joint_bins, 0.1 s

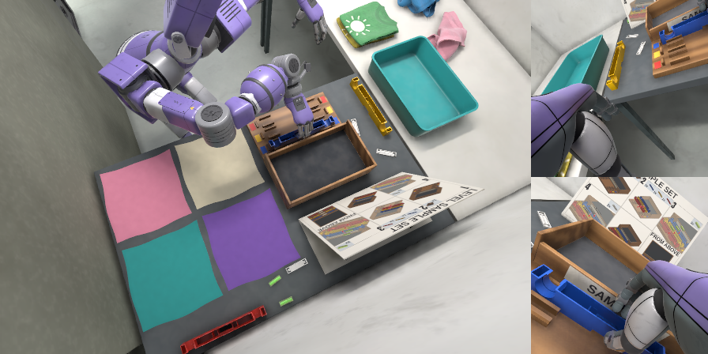R joints 145 -1 -95 92 -116 104 -67, 558 85 63, 14 -6 -99, 89 -43 15, 27, tips 15 24 125, 21 66 125, 4 66 125, -12 65 122. L joints 5 66 81 133 90 -101 20, 347 404 107, 0 0 -100, -100 0 0, 96, tips 15 12 123, 21 -106 124, 4 -106 125, -13 -107 122. Torso joints 211. Base. Camera 717 -390 933, -16 27 -95, 79 61 4

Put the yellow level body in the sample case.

130 128 130 127 130 129 126 82 128 128 128 128 128 128 128 128 128 128 128 128 128 128 128 128 128 128 128 255 128 128 128 128 128 128 128 128 128 128 128 128 128 128 128 128
